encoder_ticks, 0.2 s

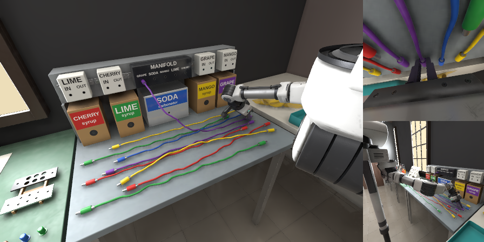R joints 69 81 -105 87 44 -90 114, 737 -379 16, 1 -64 -77, 100 2 0, 14. Torso joints 652. Base. Camera 184 253 499, 77 -34 -54, -43 -90 -5
2835,2971,851,3033,2551,1028,3346,14,652,0,0,2048

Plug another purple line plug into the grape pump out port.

2844,2986,866,3053,2561,1014,3336,0,652,0,0,2048
